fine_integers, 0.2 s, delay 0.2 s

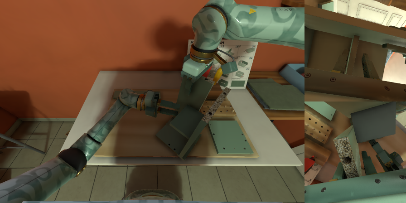R 458 -140 262, 0 -1 -100, -73 68 0, 32. L 416 -92 185, -29 -96 2, 1 2 100, 34. Base. Head 0 50. Camera 149 0 555, 64 0 -77, 0 -100 0
45772,-13960,26228,12471,-28772,58,3181,41599,-9206,18472,15401,-2225,-2319,3446,0,0,0,26,8722

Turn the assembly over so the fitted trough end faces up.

46686,-14699,34834,13019,-28551,70,5981,37409,-13581,18033,15081,-4565,-4607,3446,10,-6,-1,26,8722
